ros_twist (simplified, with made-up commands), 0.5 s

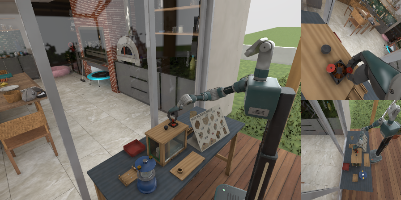R 606 40 1028, 0 0 -100, 100 6 0, 15, tips 11 30 124, 24 59 125, 6 61 125, -10 42 56, -22 42 51. Base. Camera 179 1203 1803, 43 -79 -43, -89 -46 -5

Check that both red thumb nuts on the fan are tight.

twist: {linear: {x: 0.000, y: 0.000, z: -0.002}, angular: {x: 0.00, y: -0.01, z: -0.37}}
gripper: {position: 0.000}
thumb: {thumb_x: 0.002, thumb_y: 0.000, thumb_z: 0.000}
index: {index_x: 0.000, index_y: -0.002, index_z: 0.000}
middle: {middle_x: 0.000, middle_y: 0.000, middle_z: 0.000}
ring: {ring_x: 0.000, ring_y: 0.002, ring_z: -0.002}
little: {little_x: 0.000, little_y: 0.000, little_z: 0.000}
cmd_vel: {linear: {x: 0.000, y: 0.000}, angular: {z: 0.000}}
